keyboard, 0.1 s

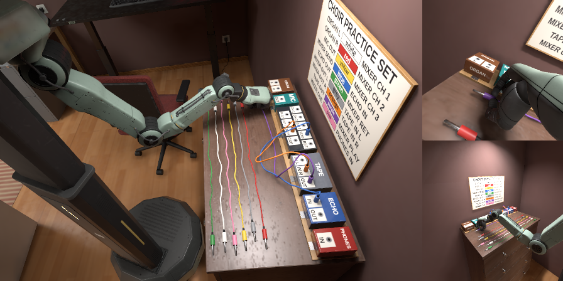R 125 786 851, 15 95 27, 98 -17 7, 0, tips 22 43 128, 24 69 131, 8 52 77, -13 50 69. Base. Camera 797, -9 76 65, 99 12 0

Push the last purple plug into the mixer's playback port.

> d2 r16 s2 k2 middle 0 1 -1 ring 0 1 -1
